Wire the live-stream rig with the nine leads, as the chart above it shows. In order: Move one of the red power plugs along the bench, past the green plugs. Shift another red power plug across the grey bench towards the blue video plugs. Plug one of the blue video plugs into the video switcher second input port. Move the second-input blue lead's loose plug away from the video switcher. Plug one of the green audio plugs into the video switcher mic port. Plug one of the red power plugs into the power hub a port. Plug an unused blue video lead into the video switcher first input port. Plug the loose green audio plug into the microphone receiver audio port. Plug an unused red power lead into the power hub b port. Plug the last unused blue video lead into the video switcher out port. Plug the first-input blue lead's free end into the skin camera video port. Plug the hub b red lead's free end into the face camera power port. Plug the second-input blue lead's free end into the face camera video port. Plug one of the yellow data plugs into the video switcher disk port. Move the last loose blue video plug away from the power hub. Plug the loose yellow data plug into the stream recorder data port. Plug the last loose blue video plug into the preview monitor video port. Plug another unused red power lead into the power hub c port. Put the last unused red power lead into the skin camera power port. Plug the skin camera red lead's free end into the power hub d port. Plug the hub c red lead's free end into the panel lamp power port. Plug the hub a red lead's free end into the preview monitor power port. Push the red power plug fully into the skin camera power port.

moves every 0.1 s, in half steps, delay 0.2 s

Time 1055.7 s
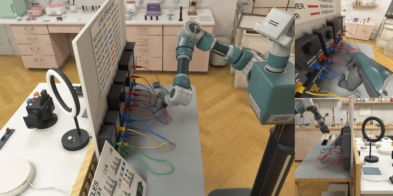C536 R502685487444582505509500600014t517527606i517567607m507544574r490540566l478539559e547611528

hold
hold
hold
hold
hold
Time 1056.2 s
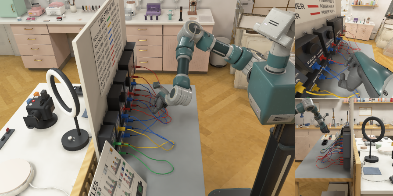C536 R502685487444582505509500600014t517527606i517567607m507544574r490540566l478539559e547611528

hold
hold
hold
hold
hold
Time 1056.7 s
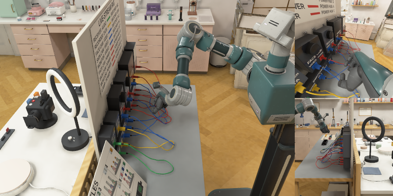C536 R502685486444582505509500600014t517527606i517567607m507544574r490540566l478539559e547611528

done
